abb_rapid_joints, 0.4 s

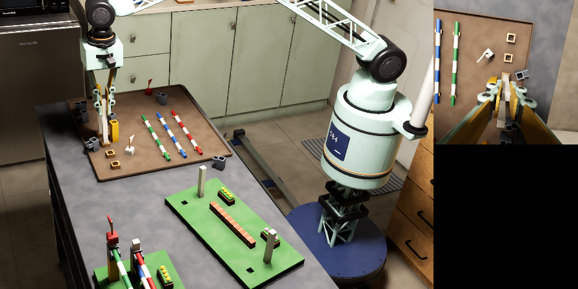R joints 10 54 59 0 67 -99, 1020 -172 164, 0 0 -100, 100 -1 0, 15. Torso joints 155. Base. Camera 1380 1344 1122, -38 -72 -58, -91 41 9
MoveAbsJ [9.8,54.3,58.8,-0.2,66.8,-99.3], vmax, fine, tool0;
g_MoveTo 14.5;
Set_torso [155.0];
Set_base [0.0,0.0,0.0];

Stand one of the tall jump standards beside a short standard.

MoveAbsJ [9.1,52.5,57.8,-0.2,69.8,-98.6], vmax, fine, tool0;
g_MoveTo 7.8;
